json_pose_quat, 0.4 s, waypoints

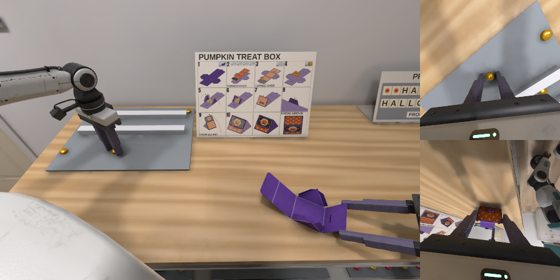R 491 -129 44, -2 81 -58, -100 -3 0, 75. L 369 565 23, 0 0 -100, -3 100 0, 36. Base. Head 31 43. Camera 141 43 500, 63 38 -68, 52 -86 0
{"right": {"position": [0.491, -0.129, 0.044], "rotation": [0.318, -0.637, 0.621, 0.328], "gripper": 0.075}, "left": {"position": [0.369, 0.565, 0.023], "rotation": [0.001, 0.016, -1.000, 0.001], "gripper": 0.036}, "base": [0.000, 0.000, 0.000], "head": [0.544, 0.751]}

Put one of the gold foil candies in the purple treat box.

{"right": {"gripper": 0.070}, "left": {"gripper": 0.030}, "head": [0.543, 0.751]}
